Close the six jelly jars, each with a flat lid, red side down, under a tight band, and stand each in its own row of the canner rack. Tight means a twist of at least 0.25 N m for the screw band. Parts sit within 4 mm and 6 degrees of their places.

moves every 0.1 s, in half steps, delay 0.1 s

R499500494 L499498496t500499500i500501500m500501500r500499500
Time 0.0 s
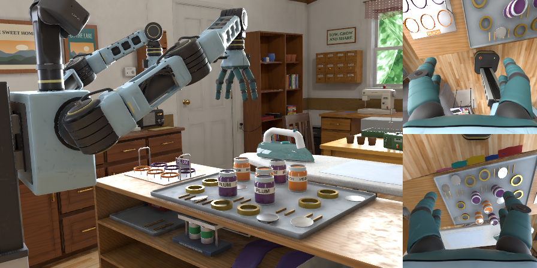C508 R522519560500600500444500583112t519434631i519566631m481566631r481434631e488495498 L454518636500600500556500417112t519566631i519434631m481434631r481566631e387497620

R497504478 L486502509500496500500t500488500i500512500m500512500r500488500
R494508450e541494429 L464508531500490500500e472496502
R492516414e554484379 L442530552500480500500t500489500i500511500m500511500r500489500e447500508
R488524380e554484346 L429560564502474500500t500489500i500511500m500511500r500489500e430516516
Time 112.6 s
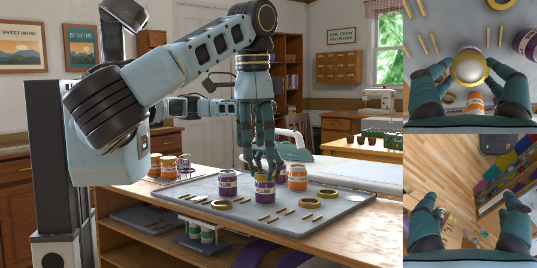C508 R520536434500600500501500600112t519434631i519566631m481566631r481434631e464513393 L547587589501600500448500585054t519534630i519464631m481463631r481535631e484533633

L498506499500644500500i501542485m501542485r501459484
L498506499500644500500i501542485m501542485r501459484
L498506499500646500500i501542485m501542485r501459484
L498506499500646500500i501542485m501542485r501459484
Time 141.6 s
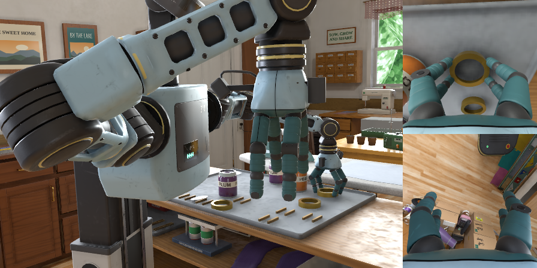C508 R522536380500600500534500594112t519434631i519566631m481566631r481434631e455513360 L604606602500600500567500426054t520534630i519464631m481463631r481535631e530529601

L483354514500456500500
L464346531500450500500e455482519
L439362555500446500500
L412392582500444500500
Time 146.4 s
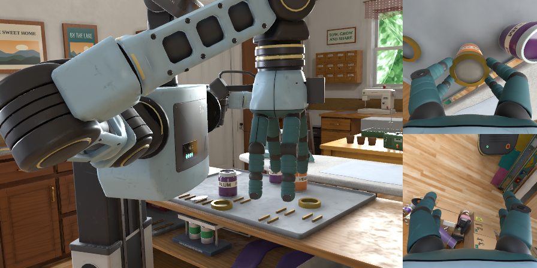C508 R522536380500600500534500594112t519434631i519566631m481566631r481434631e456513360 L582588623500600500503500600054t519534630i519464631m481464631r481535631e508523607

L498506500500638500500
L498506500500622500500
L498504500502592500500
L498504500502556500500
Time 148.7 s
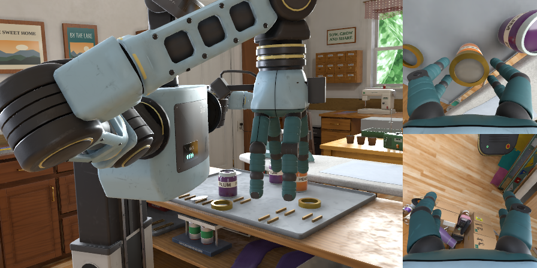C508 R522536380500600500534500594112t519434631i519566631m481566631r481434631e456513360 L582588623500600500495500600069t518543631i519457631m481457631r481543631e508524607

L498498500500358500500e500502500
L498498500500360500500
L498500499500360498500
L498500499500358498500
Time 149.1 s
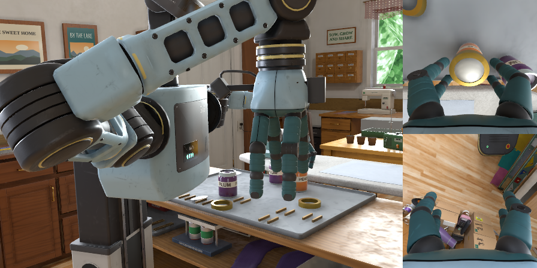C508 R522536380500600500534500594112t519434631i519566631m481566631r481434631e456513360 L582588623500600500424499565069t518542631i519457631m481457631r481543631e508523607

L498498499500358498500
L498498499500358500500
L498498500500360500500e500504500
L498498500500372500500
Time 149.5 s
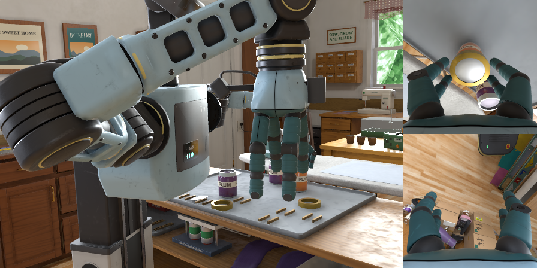C508 R522536380500600500534500594112t519434631i519566631m481566631r481434631e455513360 L582588623500600500401500490069t518542631i519457631m481457631r481543631e508523607

L498498500500392498500
L498498499500428498500
hold
hold
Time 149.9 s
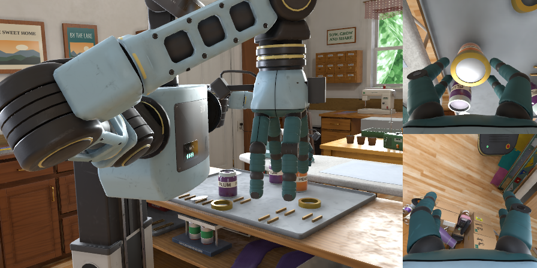C508 R522536380500600500534500594112t519434631i519566631m481566631r481434631e455513360 L582588623500600500427500432069t518542631i519457631m481457631r481543631e508523607

hold
hold
Lt500495500i500506500m500505500r500494500
L498496499
Lt500495500m500505500
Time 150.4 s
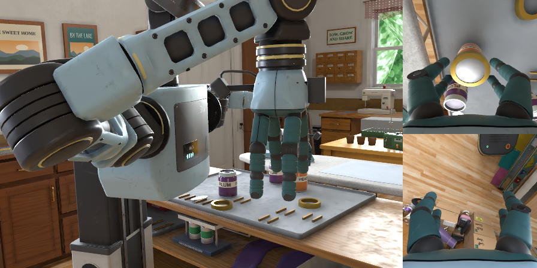C508 R522536380500600500534500594112t519434631i519566631m481566631r481434631e456513360 L582588623500600500431500428068t518542631i519458631m481458631r481542631e508523607

Lt501500500i500505500m500505500r500494500
L498496500t500501500i500501500m500505500r500500501
Lt500499500i500502500m500502500r500498500
L498500499t500487499i500518498m500517498r500481498
L498502499500504500500t500476495i500534491m500533491r500464491
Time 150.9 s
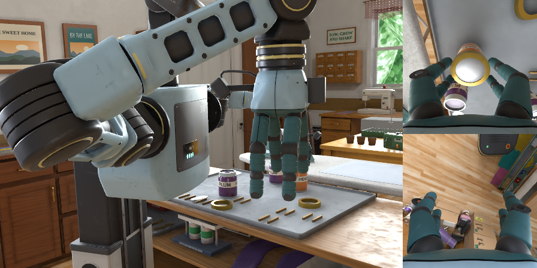C508 R522536380500600500534500594112t519434631i519566631m481566631r481434631e456513360 L582587623500600500431500428061t519539631i519462631m481463631r481540631e508523607

L498508499500526500500t500469492i500544484m500543484r500455484
L498512500500556500500t500471492
L498518500500586500500
L498522500500608502500t499473493m500543484
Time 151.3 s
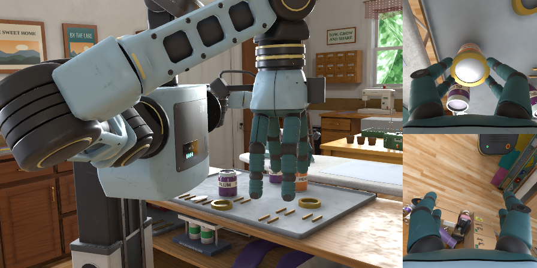C508 R522536380500600500534500594112t519434631i519566631m481566631r481434631e456513360 L582588623501600500423501436055t520535630i519464631m481465631r481536631e508523607

L498522500500618502500m500542484
L498522500500624502500
L500522500499626502500e500510500
L498522500499626502500
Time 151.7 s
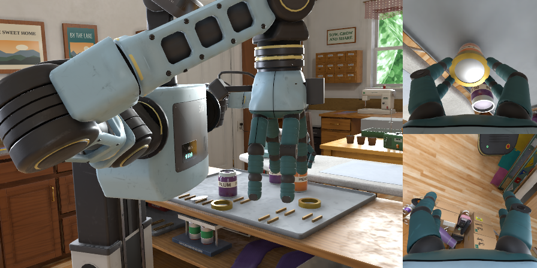C508 R522536379500600500534500594112t519434631i519566631m481566631r481434631e456513360 L582588623501600501400501494055t520534630i519463631m481465631r481535631e508523607

L500522500499626502500
L498522500500626502500
L498522500500626502500
L498522500500624502500
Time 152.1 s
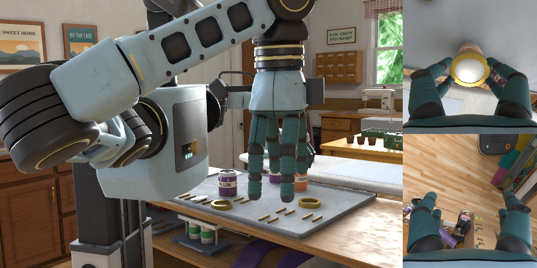C508 R522536379500600500534500594112t519434631i519566631m481566631r481434631e456513360 L582588623501600500420501561055t520535630i519464631m481465631r481535631e508524607

L498522500500616502500
L498520500500608502500
L498520500500600502500
L498520500500594502500e504508501
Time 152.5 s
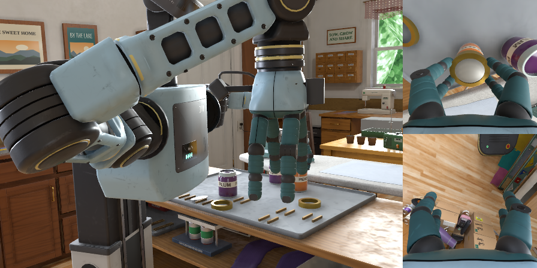C508 R522536379500600500534500594112t519434631i519566631m481566631r481434631e456513360 L582588623501600500475501597055t520535630i519464631m481465631r481536631e508523607

L498520500500590502500
L499520502502590501500
L499520502502590501500
L497520503502590501500
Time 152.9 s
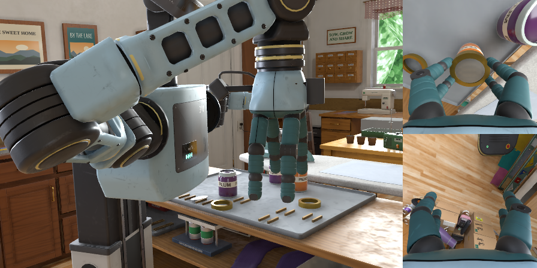C508 R522536379500600500534500594112t519434631i519566631m481566631r481434631e456513360 L582589622500600499527500596054t520535630i519464631m481465631r481536631e508524607

L497522505500590502500
L499522506500588502500
L500522508500572500500
L501522506502556500500
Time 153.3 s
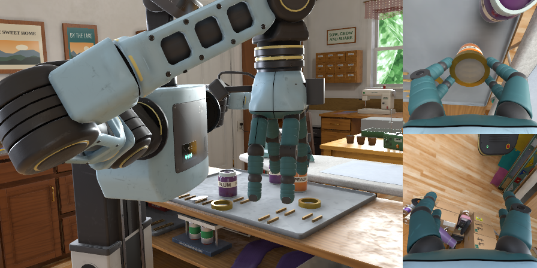C508 R521536379500600500534500594112t519434631i519566631m481566631r481434631e456513360 L582589622500600500569501572054t520535630i519464631m481465631r481535631e508524606

L503504505500496500500
hold
hold
hold
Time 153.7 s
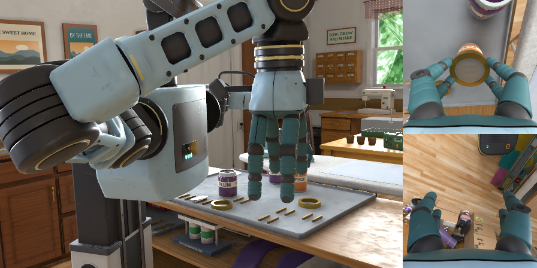C508 R522536379500600500534500594112t519434631i519566631m481566631r481434631e456513360 L582588622499600499577501564055t520535630i519464631m481465631r481535631e509524606

hold
L499502502t499477494i500537488m500536488r500464488
L499498502t500490498i500516497m500516497r500484497
Lt500501500i500499500m500499500r500501500
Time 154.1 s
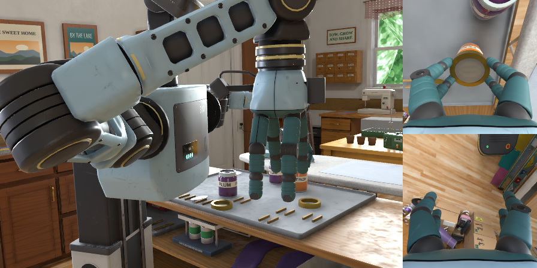C508 R522536379500600500534500594112t519434631i519566631m481566631r481434631e456513360 L582588622499600499575501566055t520535630i519464631m481465631r481535631e509524606

L499500502500496500500t500503500i500497500m500497500r500503500
L499514502500474500500t500505500i500496500m500496500r500505500
L498532500500448498500t499506500i500496500m500496500r500505500
L498546500501428498500m500497500
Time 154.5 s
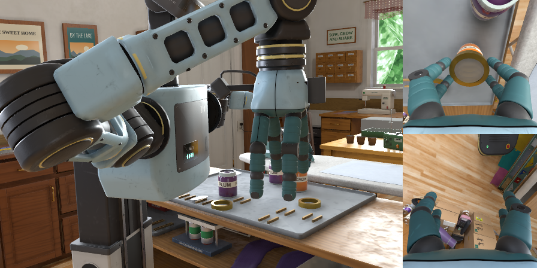C508 R522536380500600500534500594112t519434631i519566631m481566631r481434631e456513360 L582589623499600499573501569061t520538630i519460631m481461631r481538631e508523607

L498548500501426498500t499502501i500499500r500502500
L498534499502446500500
L498516499500470500500i500501500
hold
